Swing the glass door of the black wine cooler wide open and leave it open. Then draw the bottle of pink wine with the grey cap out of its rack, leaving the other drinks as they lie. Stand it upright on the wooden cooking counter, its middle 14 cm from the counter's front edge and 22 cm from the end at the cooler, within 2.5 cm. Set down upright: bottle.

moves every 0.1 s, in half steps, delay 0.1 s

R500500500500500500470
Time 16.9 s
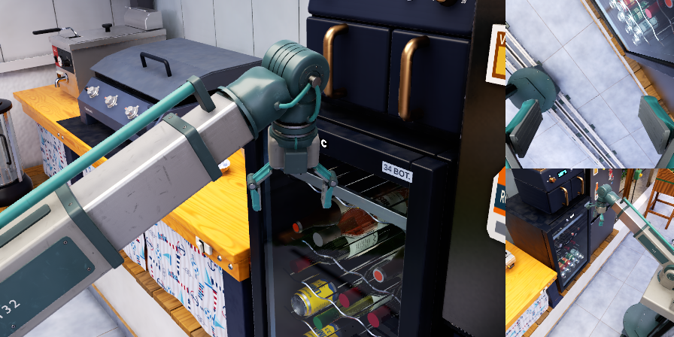C524 R509604441497599517600502504096e491558420

R500500500499496498500
R503500501501490496500
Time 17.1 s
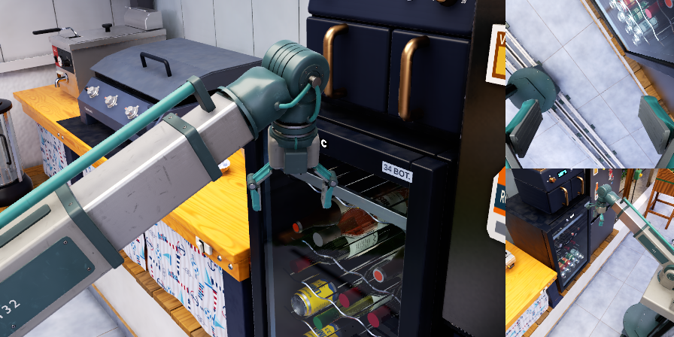C524 R509604441497599517600502504096e491558420

R506502504503480491500
R511504507504468486500
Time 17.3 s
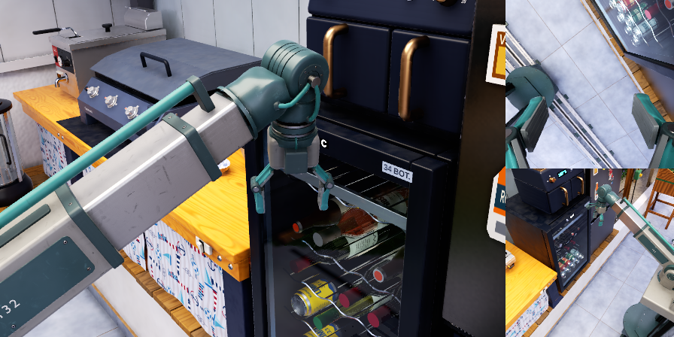C524 R509604441498599517600501507079e491558420

R516504509506454481500
R519506513506442475500
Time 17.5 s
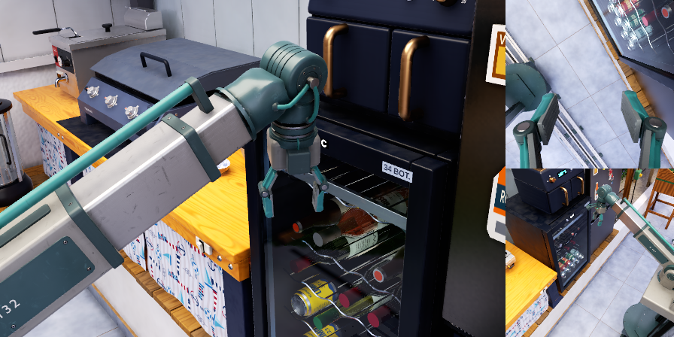C524 R510604442500598518599497516066e491558420

R522506516505434471500
R522506516504430467500
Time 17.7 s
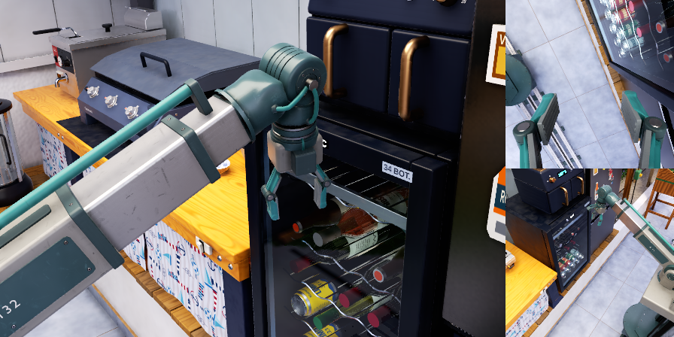C524 R512604443504598520594490531066e490559420

R522504516503428465500
R522502516501428466500
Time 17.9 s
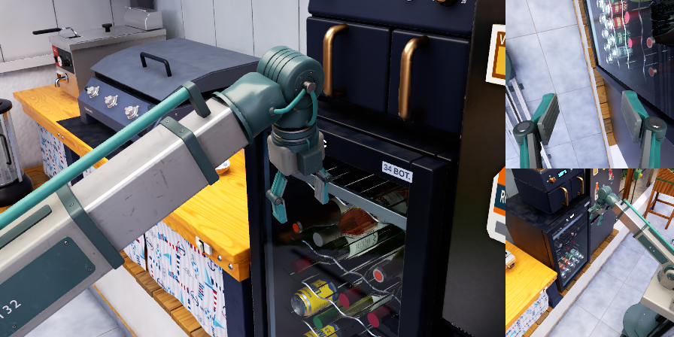C524 R514605444508597522585481549066e489560420

R522502514501428464500
R522500514498430463500
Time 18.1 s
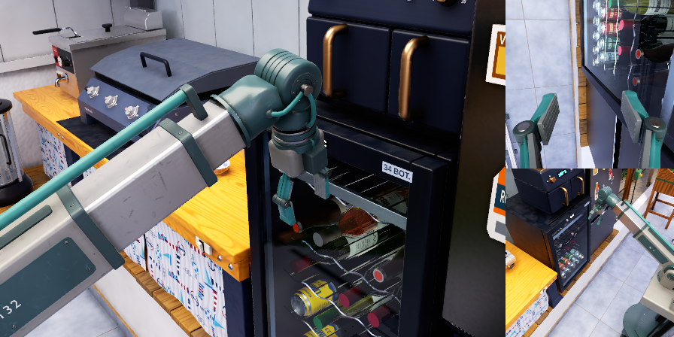C524 R515605446513596525572474564066e489561420

R522500514495430461500
R522498514495430460500
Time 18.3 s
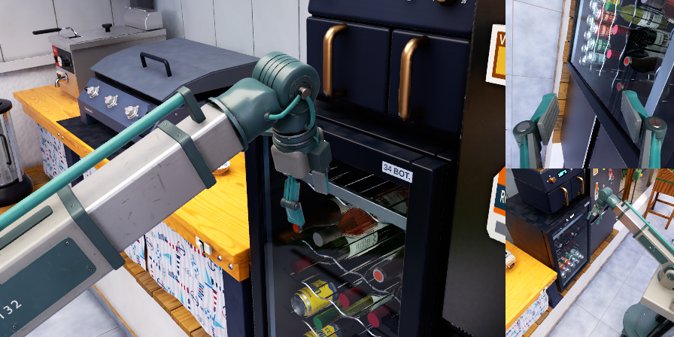C524 R517605447517595528555467577066e488561419

R522498514493430460500
R522498514490432459500
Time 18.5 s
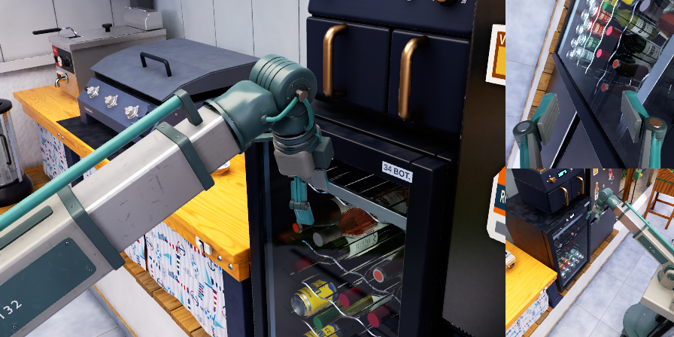C524 R519605448522593530535464586066e487562419

R521496512488434458500
R519496513488434458500
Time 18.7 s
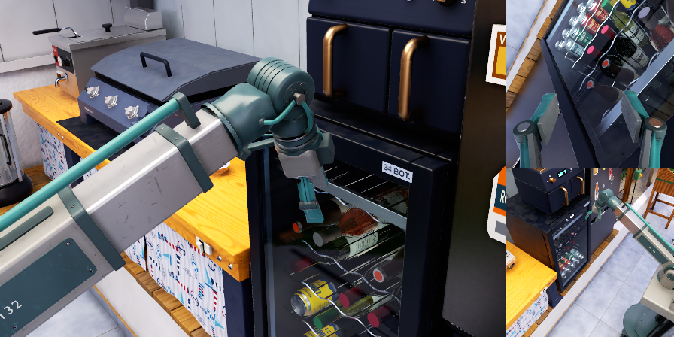C524 R521605449526591532515463592066e486563419

R519494513485434456500
R519494513483434457500
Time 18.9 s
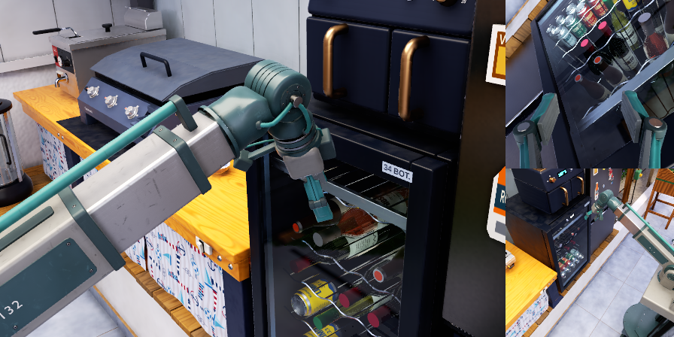C524 R522604450531589534493466594066e485564419

R519492513483436455500
R518492511480438454500
